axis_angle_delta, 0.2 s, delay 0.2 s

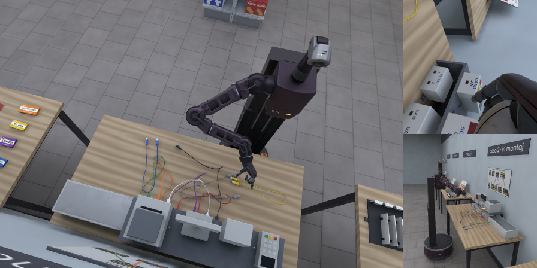R 447 -98 1054, 68 -25 -69, 36 93 2, 59, tips 13 -10 103, 13 85 105, 5 37 62, -8 34 55, -18 33 50. Base. Camera 792 -308 2210, -43 -4 -90, -22 97 6

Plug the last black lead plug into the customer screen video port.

position: -5.1 -7.6 -3.5; rotation: 0.01 -0.04 -1.00 22.4; gripper: 5.9; thumb: 0.0 0.0 0.0; index: 0.0 0.4 -0.2; middle: 0.0 0.0 -0.1; ring: 0.0 0.0 0.0; little: 0.0 0.0 0.0
base: 0.0 0.0 0.0
